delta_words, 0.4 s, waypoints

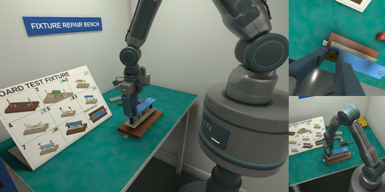R -53 374 633, 0 100 0, 45 0 89, 29. Base. Camera 483, 0 43 90, 100 0 0

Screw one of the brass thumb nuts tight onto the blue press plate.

R right 6 near 6 cw 25 close 3 B500500500
